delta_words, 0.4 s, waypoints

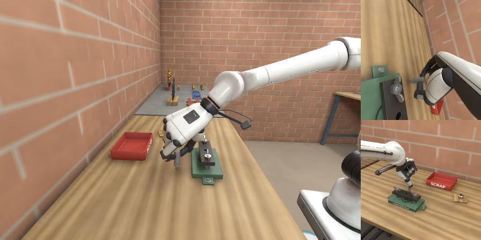R -10 322 511, -27 90 33, -78 -1 -62, 6, tips 25 46 154, 25 84 157, 9 64 89, -14 61 79, -31 59 72. Base. Camera 1223, 1 35 94, 100 -2 0

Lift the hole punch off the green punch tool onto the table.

R left 2 down 3 near 2 tipaway 0 close 6t500509497i502490495m500500500r500500500l501499500 B500500500
